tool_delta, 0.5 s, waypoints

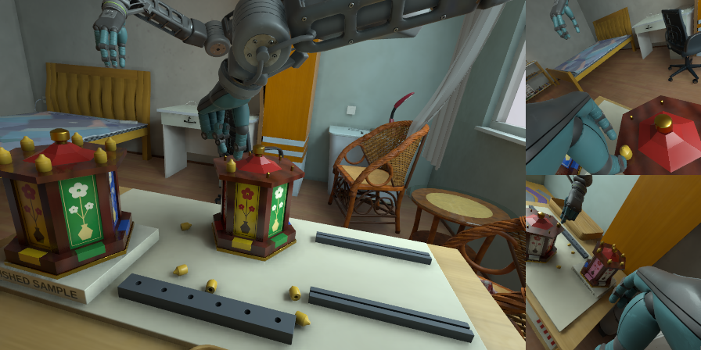R -412 -3 835, 0 100 0, 11 0 -99, 63, tips 15 8 124, 23 86 125, 6 86 126, -10 40 66. L -51 134 499, 10 98 17, 72 5 -69, 15, tips 15 -26 125, 15 -68 125, 7 -43 71, -10 -40 65. Base. Camera 1143, 3 34 94, 100 -8 0

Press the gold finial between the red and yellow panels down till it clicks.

R501500501 L507517503495477500499t500500500i501501500m500500503r500500501 B500500500
